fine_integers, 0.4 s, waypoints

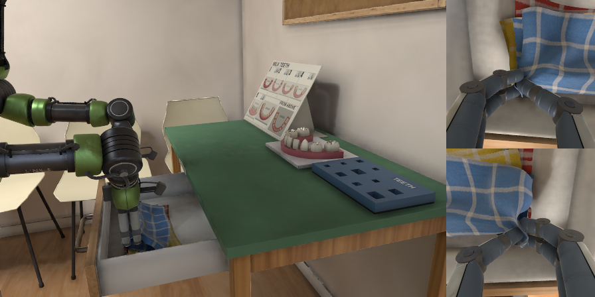R 312 -122 728, -1 0 -100, 2 -100 0, 0, tips 0 -6 141, 12 7 144, -12 7 145. L 319 113 728, -1 0 -100, 2 -100 0, 0, tips 0 4 142, 12 -5 144, -12 -6 145. Base. Camera 333 -838 1147, 26 92 -30, 96 -28 -4
31239,-12209,72834,-31389,-295,80,0,0,-560,14133,1152,704,14421,-1152,701,14467,31877,11285,72763,-31367,-335,139,0,0,378,14188,1151,-517,14446,-1152,-649,14473,0,0,0

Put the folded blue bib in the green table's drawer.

31051,-12284,72657,-31420,-297,110,0,0,689,13497,1152,-426,13914,-1151,-433,13905,31835,11360,72676,-31350,-342,148,0,0,-999,13422,1151,656,13864,-1152,590,13875,-1,-6,-2
